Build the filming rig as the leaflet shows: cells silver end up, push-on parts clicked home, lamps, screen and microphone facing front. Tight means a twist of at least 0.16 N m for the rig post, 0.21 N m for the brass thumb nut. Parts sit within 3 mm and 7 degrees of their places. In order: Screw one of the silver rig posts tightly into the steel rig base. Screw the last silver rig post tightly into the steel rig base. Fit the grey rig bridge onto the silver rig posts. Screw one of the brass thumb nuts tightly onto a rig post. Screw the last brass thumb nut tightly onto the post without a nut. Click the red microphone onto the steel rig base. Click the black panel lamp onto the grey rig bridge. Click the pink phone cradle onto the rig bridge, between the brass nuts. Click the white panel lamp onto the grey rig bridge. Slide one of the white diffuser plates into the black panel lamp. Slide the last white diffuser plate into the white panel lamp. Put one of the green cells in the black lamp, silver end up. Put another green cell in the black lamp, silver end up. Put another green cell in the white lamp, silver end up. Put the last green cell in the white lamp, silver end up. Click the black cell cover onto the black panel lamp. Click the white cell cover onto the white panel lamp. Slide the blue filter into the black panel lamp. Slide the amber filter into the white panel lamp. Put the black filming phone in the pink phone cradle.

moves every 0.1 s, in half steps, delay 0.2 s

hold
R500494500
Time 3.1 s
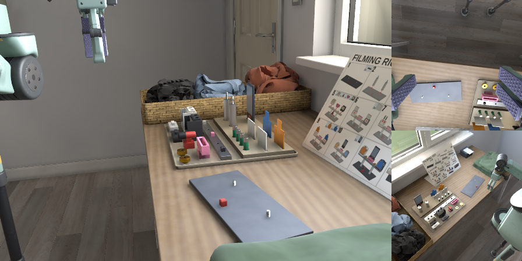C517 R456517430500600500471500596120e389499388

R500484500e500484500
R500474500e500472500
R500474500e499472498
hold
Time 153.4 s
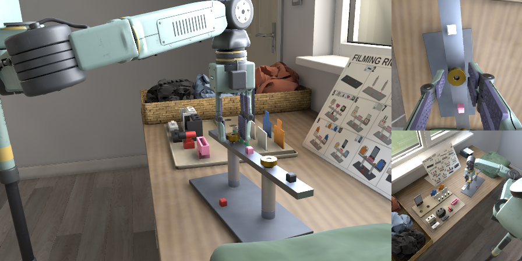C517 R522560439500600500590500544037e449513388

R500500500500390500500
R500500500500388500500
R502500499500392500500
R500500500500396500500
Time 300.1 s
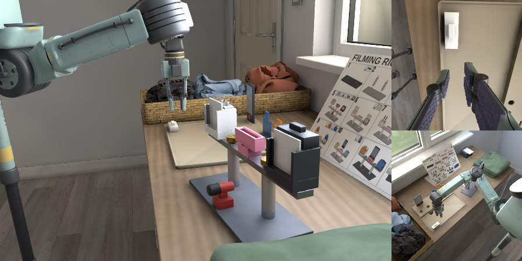C517 R483570549500600499598501518024e488501460

R486542543
R495520518
hold
hold
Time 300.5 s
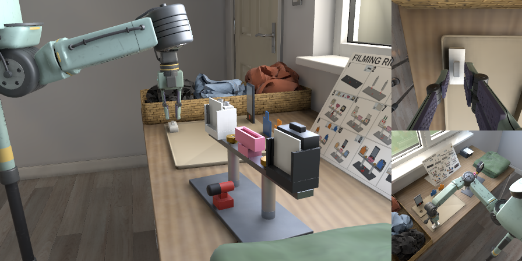C517 R479579560500600499598500517024e489505471

R502510499
R500520500502502499500
R500524500
R500520500
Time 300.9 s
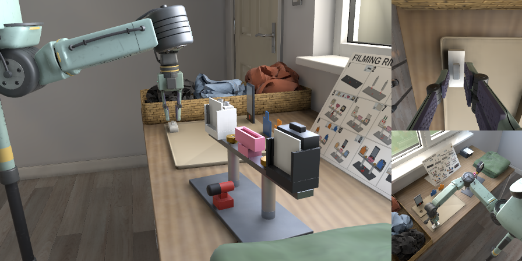C517 R479582560500600500599499516024e489506471

R500512500
hold
hold
hold
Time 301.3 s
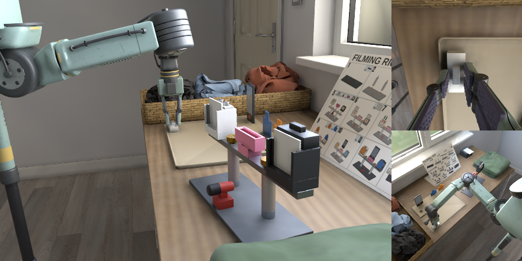C517 R479584560501600500599499516024e489507471

R500500500500500500476
hold
hold
hold
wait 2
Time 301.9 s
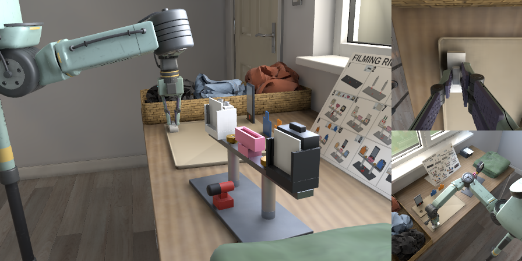C517 R479584560501600500599499516012e489507471

hold
hold
hold
hold
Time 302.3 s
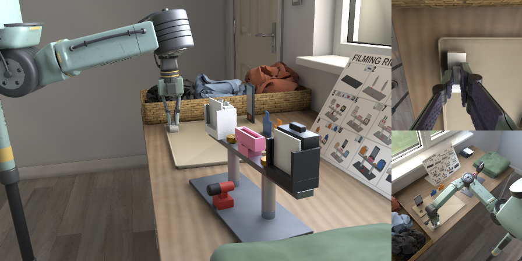C517 R479584560501600500599499516011e489507471

R500482500
R501462494
R511444473499498503500
R520434448498496504500
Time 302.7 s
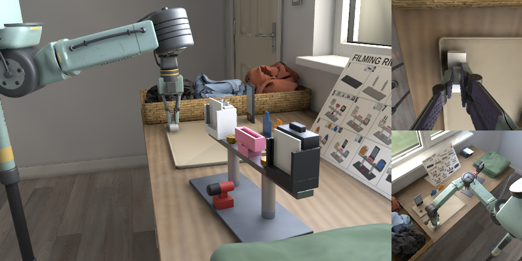C517 R479579559501600501599499517011e489505470

R531432421498496504500
R537434405498496504500
R542438394498494504500
R542442391496494505500
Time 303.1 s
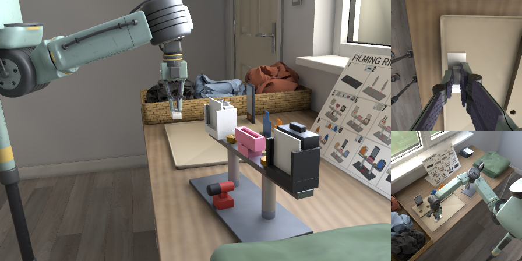C517 R485566545498600500598501519011e487499454

R542444394496494505500
R542444394495494503500
R542444394495494503500
R542444394496494505500
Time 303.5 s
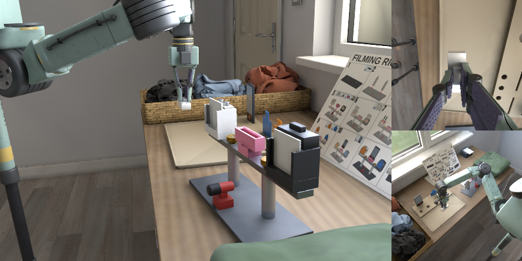C517 R495552519496600498597505524011e481495433

R541444397496494505500
R543442393495494503500
R542442394495494503500
R542444394495494503500
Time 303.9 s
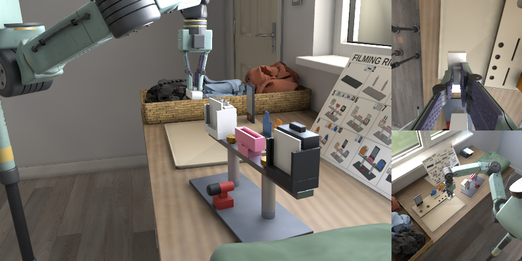C517 R503541499493600496596508528011e472493418

R544448390496494505500
R544458390496494505500
R546482386495494503500e470498467
R543506393495496503500e467490469
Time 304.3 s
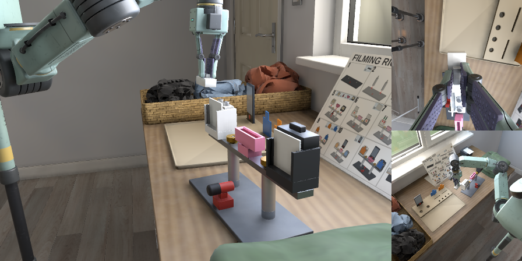C517 R512530475490599494594511532011e465491409

R533526417497496502500e476496475
R521534452
R510524479497498499500
R503510493
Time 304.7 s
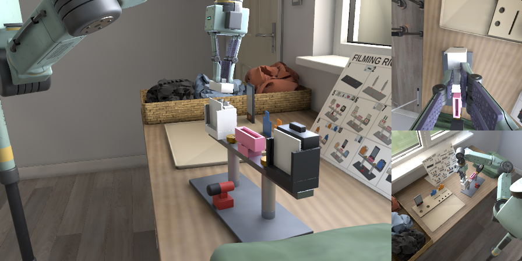C517 R519534458488599492593514534011e460492404

hold
hold
hold
R501504502
R501508502
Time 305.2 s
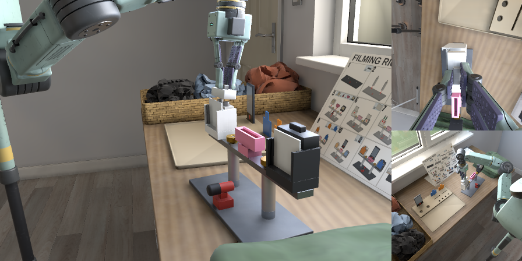C517 R519535457488599491593514535011e460492403

R501512502
R500512500502500499500
R500510500
R500508500
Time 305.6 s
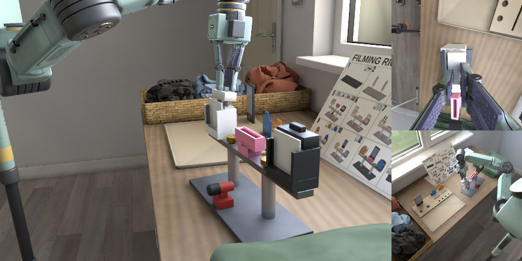C517 R519537457488599491593514535011e460493403

R500506500
R500506500
R498504497
R497502492502500499500
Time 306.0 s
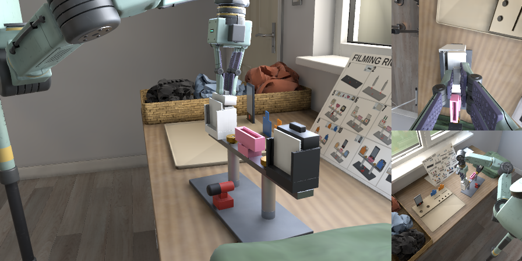C517 R519538457489599492593513535011e460494403

R496504491505500494500
R494504492509502489500
R494504495511502488500
R495504496509500489500
